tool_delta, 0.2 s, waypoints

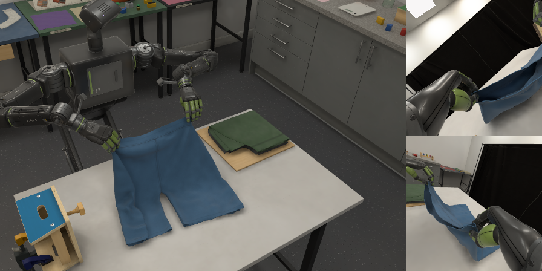R -285 1065 1288, 39 90 22, 88 -28 -39, 0, tips 17 45 122, 21 59 126, 4 55 124, -12 52 122, -27 54 109. L -7 1074 1479, 16 82 -55, -21 57 79, 0, tips 16 -48 121, 23 -59 126, 4 -54 124, -12 -51 122, -27 -53 109. Base. Camera 1315, 3 62 79, 100 -5 0

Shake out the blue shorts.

R510520469503504502500t502523488i499482493m500495498 L492473475500501500500t502480489i497520492m500504497l500499500 B501500500
